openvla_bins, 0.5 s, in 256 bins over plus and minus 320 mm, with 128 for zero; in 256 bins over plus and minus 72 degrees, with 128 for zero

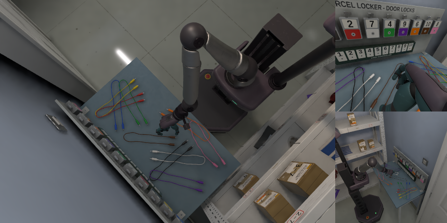R 2 119 1355, 5 64 77, -100 9 -1, 45, tips 15 3 124, 15 81 115, 6 43 74, -10 40 66, -21 39 59. Base. Camera 1497, 0 -15 -99

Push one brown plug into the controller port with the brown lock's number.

128 130 137 128 121 82 37 129 136 123 129 123 127 128 128 128 128 128 128 128 128 128 128 128 128
